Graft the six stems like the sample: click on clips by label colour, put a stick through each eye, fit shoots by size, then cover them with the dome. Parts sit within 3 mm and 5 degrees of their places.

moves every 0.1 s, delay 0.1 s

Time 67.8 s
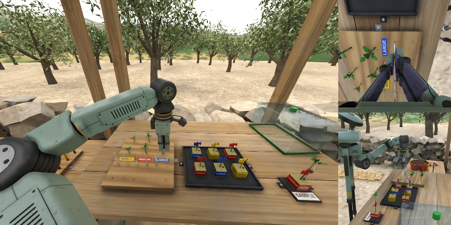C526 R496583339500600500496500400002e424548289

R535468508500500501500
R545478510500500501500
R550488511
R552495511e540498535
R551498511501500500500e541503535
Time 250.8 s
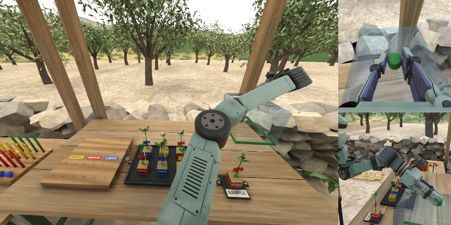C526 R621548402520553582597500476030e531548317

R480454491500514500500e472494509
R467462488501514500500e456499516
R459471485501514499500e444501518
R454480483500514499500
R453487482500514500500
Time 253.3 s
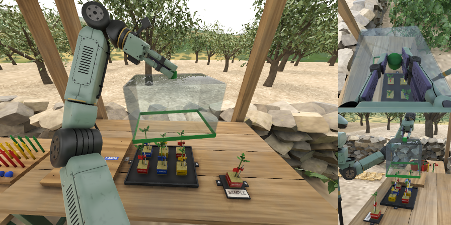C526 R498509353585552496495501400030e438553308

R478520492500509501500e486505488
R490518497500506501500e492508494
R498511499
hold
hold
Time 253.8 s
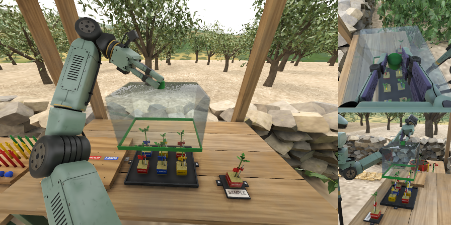C526 R490517350584553486483500401030e432555302

hold
R501508500
R501518500
R500529500499500499500
R499537500
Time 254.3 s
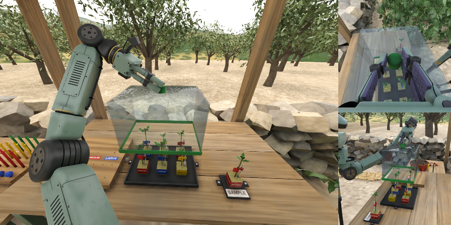C526 R491522350584553486484500401030e430558302

R499543500
R499544500500501500500
R500543500
R500543500
R500540500
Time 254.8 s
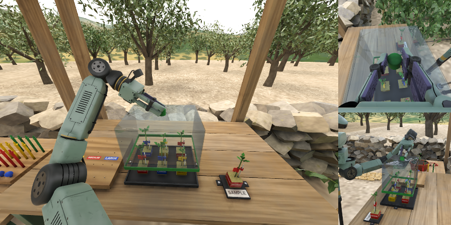C526 R491546350584552486483500401030e423578299

R499534499
R499525499
R500515500
R500510500
R500509500
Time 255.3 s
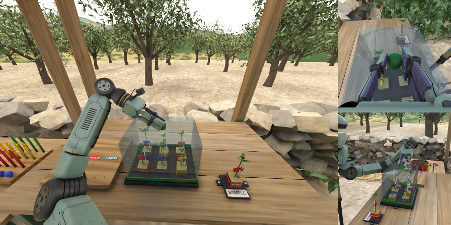C526 R491561350584552485483500401030e421591296

R499509500
R500509500
hold
hold
R501499500
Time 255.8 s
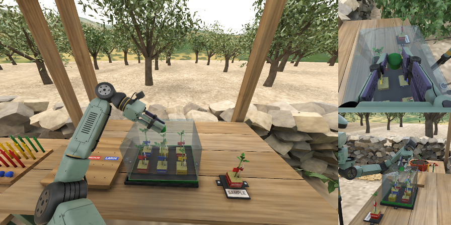C526 R490564350585551486483500401030e421594295

R501493500
R500487500
R500484500
R500489500
hold
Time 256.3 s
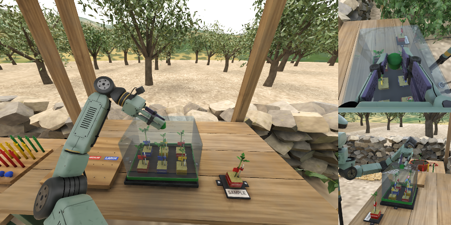C526 R491559350584553485483500401030e421590296

hold
R499503500500500501500
R499507500501500502500
R500508500
R500507500
R500506500
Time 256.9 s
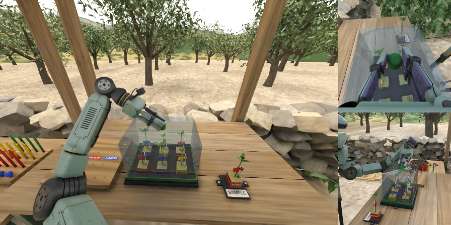C526 R491561350583554486483500401030e421591296

R500506500
R499506500
R499506500
hold
R500501500
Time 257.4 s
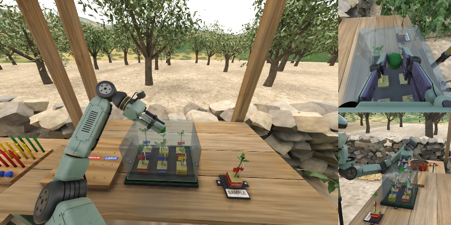C526 R490565350583554486483500401030e421593295

hold
hold
R500500500
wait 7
R500500500500500500532
hold
R500501500
hold
hold
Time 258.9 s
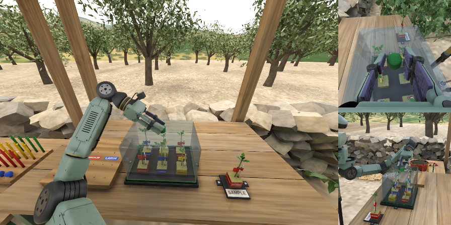C526 R490565350583554486483500401043e421594295

hold
hold
hold
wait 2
R500498500
R499491500
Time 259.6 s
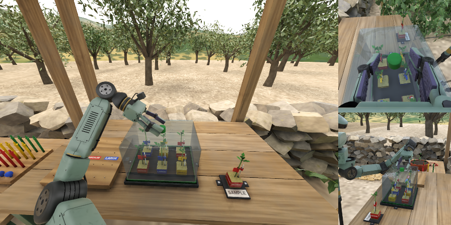C526 R490565350583554486483500401062e421594295

R498482500
R493472501e499473502
R489466502
R485464502e498462497
R483465503e500463497
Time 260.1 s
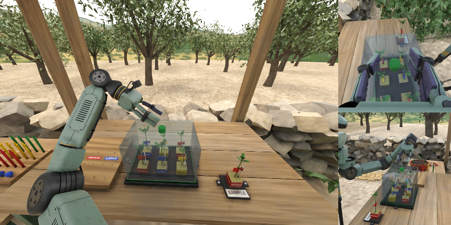C526 R487552350583554486483500401062e421584296

R480466503e501462495
R480469503e503466496
R484476502e504474499
R489484502e503481497
R494492502
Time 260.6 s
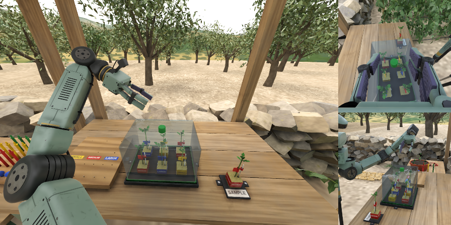C526 R477536352583554486483500401062e422565295

hold
hold
hold
hold
hold
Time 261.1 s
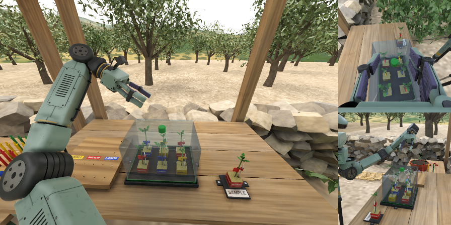C526 R476534352583554486483500401062e422562294

hold
hold
hold
hold
hold
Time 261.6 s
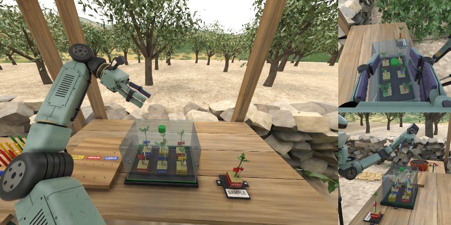C526 R476534352583554486483500401062e422562294

done
